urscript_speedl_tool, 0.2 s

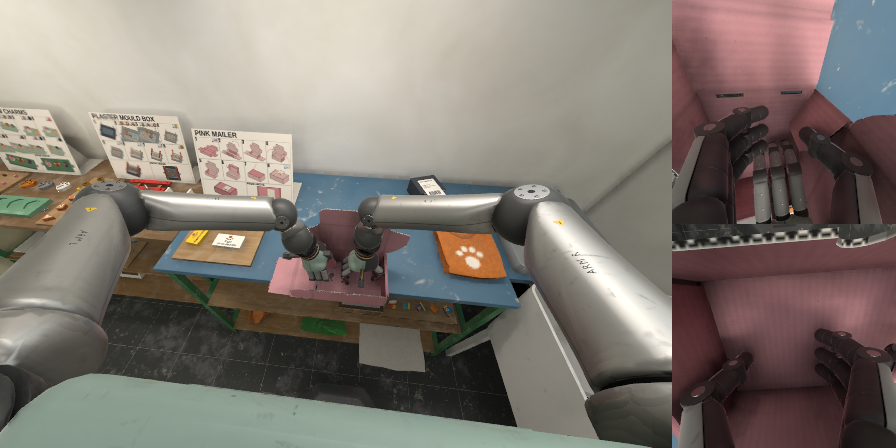R 82 700 371, -1 100 1, -100 -1 10, 71, tips 0 -45 145, 23 42 146, 0 43 146, -23 44 147. L -35 664 389, 25 94 21, 11 -25 96, 35, tips 0 27 144, 23 -26 146, 0 -26 147, -23 -26 147. Base. Head 6 49. Camera 1540, 0 75 66, 100 0 0

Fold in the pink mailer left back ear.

speedl(in_tool([0.000, 0.000, 0.000, 0.00, 0.00, 0.00]), a=5) # right
rq_move(143) # right
set_thumb([0.000, -0.019, -0.001]) # right
set_index([0.000, 0.008, -0.001]) # right
set_middle([0.000, 0.007, -0.001]) # right
set_ring([0.000, 0.008, 0.000]) # right
speedl(in_tool([-0.033, 0.040, 0.022, 0.01, 0.05, 0.02]), a=5) # left
rq_move(183) # left
set_thumb([0.000, 0.000, 0.000]) # left
set_index([0.000, 0.000, 0.000]) # left
set_middle([0.000, 0.000, 0.000]) # left
set_ring([0.000, 0.000, 0.000]) # left
set_base([0.000, 0.000, 0.00])
set_head([0.00, 0.00])
